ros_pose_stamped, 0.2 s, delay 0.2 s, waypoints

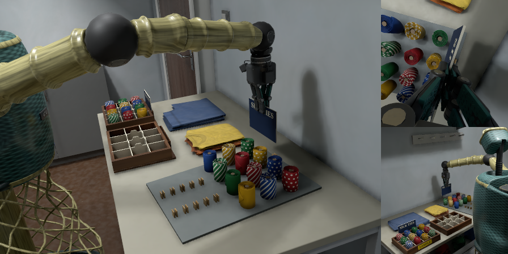R 949 -59 218, 1 0 -100, 94 35 1, 2. Base. Camera 720 -1089 630, -1 91 -41, 100 -3 -9
pose: {position: {x: 0.9488, y: -0.0592, z: 0.2179}, orientation: {x: 0.568, y: 0.823, z: 0.004, w: 0.006}}
gripper: {position: 0.0022}
base: {forward: 0.0000, left: 0.0000, turn_left: 0.000}

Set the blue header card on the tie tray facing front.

pose: {position: {x: 0.8424, y: 0.0074, z: 0.2148}, orientation: {x: 0.557, y: 0.830, z: -0.003, w: 0.005}}
gripper: {position: 0.0000}
base: {forward: 0.0006, left: 0.0000, turn_left: -0.001}
